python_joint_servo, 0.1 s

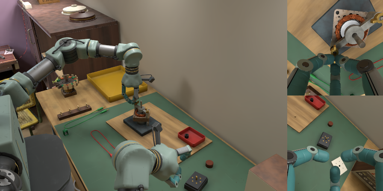R joints 60 62 -29 128 -137 95 -89, 518 -269 228, 71 34 -61, 42 -91 0, 24, tips 0 -20 133, 17 9 133, -17 10 133. L joints 110 34 -114 71 -102 105 -86, 584 272 124, -5 0 -100, 8 -100 0, 0, tips 0 7 146, 8 -5 146, -6 -3 146. Torso joints 257. Base. Camera 201 -777 804, 34 79 -51, 91 -41 -4
right.servo_j([1.045, 1.089, -0.513, 2.238, -2.392, 1.663, -1.548])
right.gripper.move(0.024)
right.move_thumb(0.000, -0.020, 0.133)
right.move_index(0.017, 0.009, 0.133)
right.move_middle(-0.017, 0.010, 0.133)
left.servo_j([1.920, 0.593, -1.986, 1.239, -1.776, 1.828, -1.496])
left.gripper.move(0.000)
left.move_thumb(0.000, 0.007, 0.146)
left.move_index(0.008, -0.005, 0.146)
left.move_middle(-0.006, -0.003, 0.146)
torso.move(0.257)
base.move(0.000, 0.000, 0.000)

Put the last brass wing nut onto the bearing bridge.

right.servo_j([1.046, 1.088, -0.514, 2.236, -2.393, 1.664, -1.549])
right.move_index(0.018, 0.010, 0.133)
right.move_middle(-0.018, 0.010, 0.133)
left.servo_j([1.930, 0.581, -2.014, 1.222, -1.768, 1.821, -1.839])
left.move_thumb(0.000, -0.005, 0.140)
left.move_index(-0.003, 0.006, 0.138)
left.move_middle(0.003, 0.004, 0.140)
